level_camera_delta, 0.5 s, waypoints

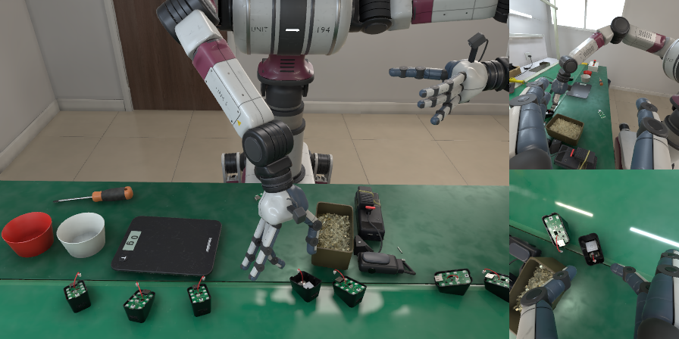R 84 577 535, 25 92 -30, -90 10 -42, 51, tips 0 -36 145, 23 99 132, 0 33 146, -23 99 132. L 324 314 753, -99 12 -8, -8 -4 100, 126, tips 0 76 145, 23 -74 147, 0 -74 147, -23 -102 130. Camera 655, 0 57 82, 100 -1 0

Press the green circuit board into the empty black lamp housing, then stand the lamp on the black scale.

R512552479500501500503t500499500i500504496m500502500r500504496 L500500500500500500500t500500500r500499500
